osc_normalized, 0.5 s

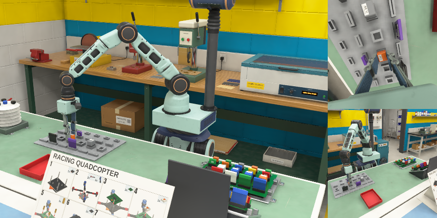R 414 -376 49, 0 0 -100, 100 2 0, 27. Base. Camera 1628 828 744, -83 -47 -32, -50 87 2

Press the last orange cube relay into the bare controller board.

[-0.005, 0.063, 0.238, 0.000, 0.000, 0.000, 1.00, 0.000, 0.000, 0.000]
